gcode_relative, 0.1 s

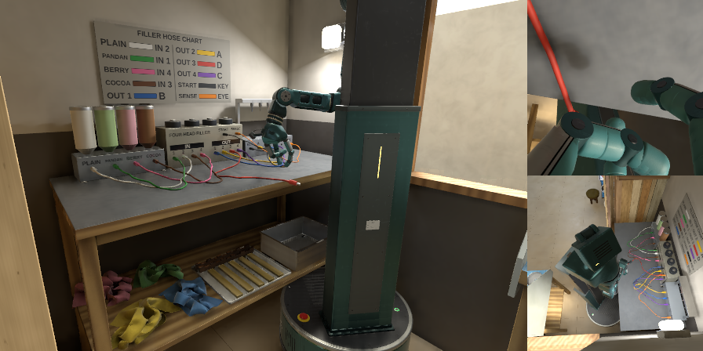R 53 272 56, 13 -24 -96, 44 -86 27, 35, tips 0 29 106, 21 12 152, -20 12 152. Base. Camera -1038 471 298, 96 -12 -25, -12 -99 1

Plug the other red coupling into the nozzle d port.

G91 G1 X0.0 Y0.0 Z0.0 A0.0 B0.0 C0.0 S34.4
M100 (base) -11.3 0.2 -2.0
